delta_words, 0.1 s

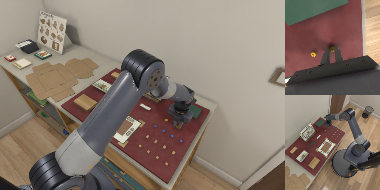R 179 724 527, 1 100 0, 80 0 -60, 17. Base. Camera 764, -1 69 72, 100 1 0

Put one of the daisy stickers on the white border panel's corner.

R up 3 close 4 B500500500
